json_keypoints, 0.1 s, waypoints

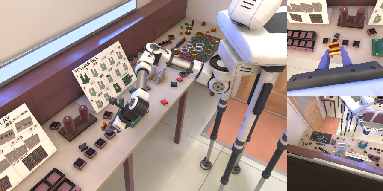R 796 180 244, 59 -25 -77, -37 -93 1, 31. Base. Camera 718 956 1110, -7 -75 -66, -100 10 0
{"arm": {"points": [724.6, 209.7, 336.1, 805.3, 203.5, 244.0, 786.4, 156.3, 244.6]}, "base": [0.0, 0.0, 0.000]}

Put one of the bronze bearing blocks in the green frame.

{"arm": {"points": [723.8, 209.0, 337.6, 798.8, 188.0, 245.8, 791.2, 169.5, 246.0]}, "base": [-68.1, -33.1, -0.133]}
